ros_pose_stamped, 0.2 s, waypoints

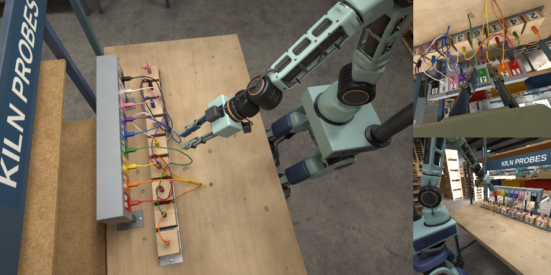R 588 79 281, 69 0 -72, 0 100 0, 30. Base. Camera 615 405 1008, -11 -40 -91, -98 17 4
pose: {position: {x: 0.5879, y: 0.0791, z: 0.2808}, orientation: {x: 0.002, y: 0.928, z: 0.001, w: 0.372}}
gripper: {position: 0.0301}
base: {forward: 0.0000, left: 0.0000, turn_left: 0.000}

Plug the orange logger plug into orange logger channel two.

pose: {position: {x: 0.5647, y: 0.0541, z: 0.2838}, orientation: {x: 0.002, y: 0.928, z: 0.001, w: 0.372}}
base: {forward: -0.0003, left: 0.0000, turn_left: 0.000}
